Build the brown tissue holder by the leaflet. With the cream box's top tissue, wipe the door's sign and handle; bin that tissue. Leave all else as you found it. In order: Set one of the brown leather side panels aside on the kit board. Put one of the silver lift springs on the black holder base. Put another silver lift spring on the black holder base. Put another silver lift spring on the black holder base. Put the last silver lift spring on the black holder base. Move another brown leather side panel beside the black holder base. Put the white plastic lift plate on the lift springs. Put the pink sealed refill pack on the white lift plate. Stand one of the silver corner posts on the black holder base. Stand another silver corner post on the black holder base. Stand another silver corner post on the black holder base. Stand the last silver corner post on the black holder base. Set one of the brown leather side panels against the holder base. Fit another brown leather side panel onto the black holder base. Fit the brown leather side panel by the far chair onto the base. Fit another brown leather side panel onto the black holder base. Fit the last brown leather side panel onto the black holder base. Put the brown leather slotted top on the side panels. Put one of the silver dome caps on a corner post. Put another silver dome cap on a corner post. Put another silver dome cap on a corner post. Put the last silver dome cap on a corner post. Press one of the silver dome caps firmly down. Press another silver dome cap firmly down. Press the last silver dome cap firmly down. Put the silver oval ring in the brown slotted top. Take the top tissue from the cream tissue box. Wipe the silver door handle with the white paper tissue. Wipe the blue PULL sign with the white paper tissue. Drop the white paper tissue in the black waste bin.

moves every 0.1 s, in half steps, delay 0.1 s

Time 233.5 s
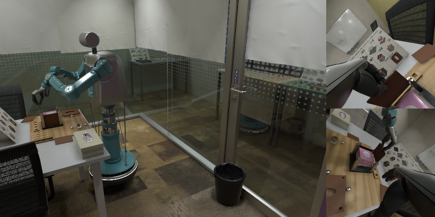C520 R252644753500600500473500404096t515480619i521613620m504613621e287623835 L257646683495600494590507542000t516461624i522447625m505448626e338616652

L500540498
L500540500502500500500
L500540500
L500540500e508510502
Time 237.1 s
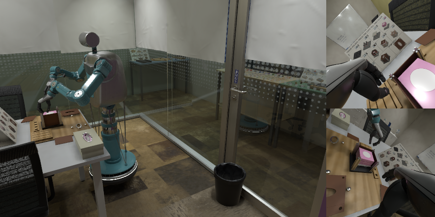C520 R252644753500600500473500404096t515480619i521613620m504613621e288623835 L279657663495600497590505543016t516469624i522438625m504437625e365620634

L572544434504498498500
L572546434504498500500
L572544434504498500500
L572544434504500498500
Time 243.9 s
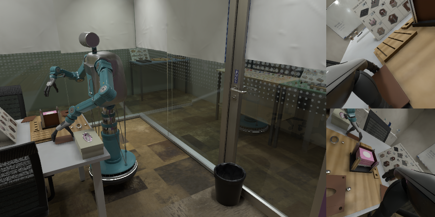C520 R252644753500600500473500404096t515480619i521613620m504613621e287623835 L322690624497600506589500545096t515517620i521390623m504390622e409607623

L500484500
Lt500491502m500505502
Lt500507499i501491498m500500502
Lm500499501
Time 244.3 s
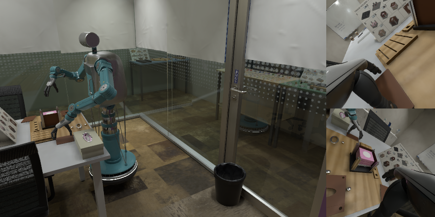C520 R252644753500600500473500404096t515480619i521613620m504613621e287623835 L322686624497600506589500545091t516504624i521401626m504394624e410605623

Lt500509498
hold
Lt500507496i500494496m500494497
Lt499510495i500492495m500492495
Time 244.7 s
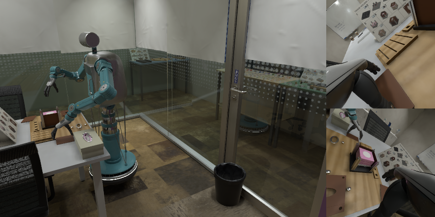C520 R252644753500600500473500404096t515480619i521613620m504613621e287623835 L322686624497600506589500545096t516514622i521392623m504392624e410605623

Lt499508496
Lt500503498m500497498
L500504504496500498500t502500500
L503510510488498497500
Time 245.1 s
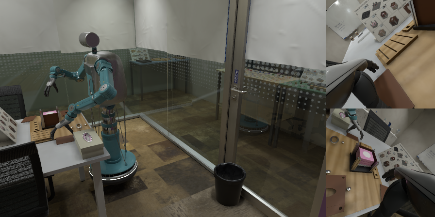C520 R252644753500600500473500404096t515480619i521613620m504613621e287623835 L322686624498600505589500545096t515522618i522385618m504384620e410606623

L503516514484498495500t500500499
L503518514486498495500
L501520510492500496500
L500520504496500498500
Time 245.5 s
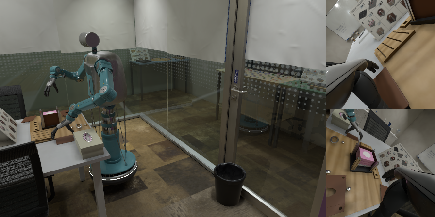C520 R252644753500600500473500404096t515480619i521613620m504613621e287623835 L323690626501600496589501546096t516521617i522384618m504384620e409610625

L500516500
Lt500501500
hold
hold
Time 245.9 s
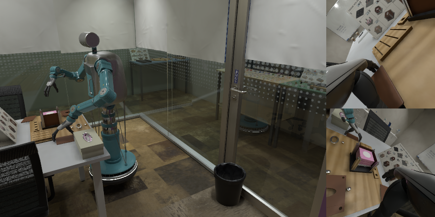C520 R252644753500600500473500404096t515480619i521613620m504613621e287623835 L323692627501600495589501546096t516521617i522384618m504384620e408612625

Lt499500500
hold
L502500498
hold
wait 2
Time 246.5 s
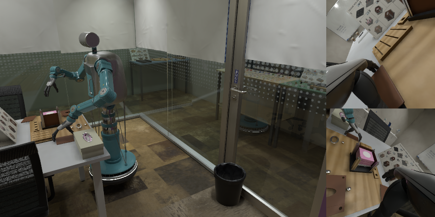C520 R252644753500600500473500404096t515480619i521613620m504613621e287623835 L323692626501600495589501546096t515522618i522384618m504384620e408612625

Lt500496503i500505503m500505503
hold
Li500505503m500505503
Lt500496502i500502501m500505503
Lt500493502i500503501m500501500
Lt500488503i499507502m500503500
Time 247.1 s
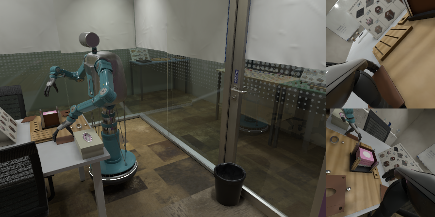C520 R252644753500600500473500404096t515480619i521613620m504613621e287623835 L323692626501600495589502546096t515519620i521388621m504389623e408612625

L500502500t501483504i499510503m500505500
hold
Lm500506501
Lt500485504i500510503
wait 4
L500494500t500483504i500511503
L500486500t500482504m500506501
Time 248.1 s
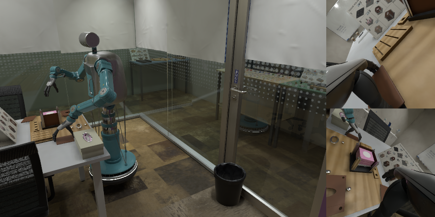C520 R252644753500600500473500404096t515480619i521613620m504613621e287623835 L323692626501600495589501546096t515517621i521389621m504389622e408611625

L498478502i500511504
L496476506
L494476508e498486492
L494476508
